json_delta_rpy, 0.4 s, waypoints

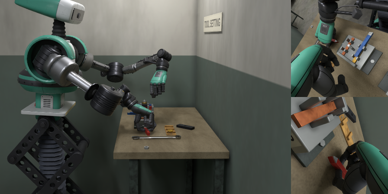R 424 -59 1, 8 -45 -89, 98 18 0, 1, tips 18 34 106, 19 57 108, 6 43 66, -9 40 59, -21 40 53. L 479 146 131, 8 15 -99, 42 89 17, 12, tips 18 -28 106, 18 -66 108, 6 -43 74, -10 -40 66, -22 -39 59. Base. Camera 374 -1639 442, 3 98 -17, 100 -3 0

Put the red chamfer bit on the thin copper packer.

{"right": {"position": {"x": 0.1, "y": 2.0, "z": 12.0}, "rotation": {"roll": 0.0, "pitch": 0.0, "yaw": 3.0}, "grip": 0.00, "thumb": {"thumb_x": 0.0, "thumb_y": 5.4, "thumb_z": -2.0}, "index": {"index_x": 1.0, "index_y": -7.0, "index_z": -3.0}, "middle": {"middle_x": 0.0, "middle_y": 1.0, "middle_z": -2.4}, "ring": {"ring_x": -0.9, "ring_y": 1.9, "ring_z": -2.4}, "little": {"little_x": 0.0, "little_y": 1.0, "little_z": -1.8}}, "left": {"position": {"x": 0.7, "y": 0.3, "z": -0.6}, "grip": 0.14, "index": {"index_x": -0.2, "index_y": -0.1, "index_z": -0.1}, "middle": {"middle_x": 0.0, "middle_y": -0.4, "middle_z": -0.3}, "ring": {"ring_x": -0.1, "ring_y": -0.1, "ring_z": -0.6}, "little": {"little_x": 0.6, "little_y": -0.3, "little_z": -0.9}}, "base": {"forward": 0.0, "left": -0.1, "turn_left": 0.0}}
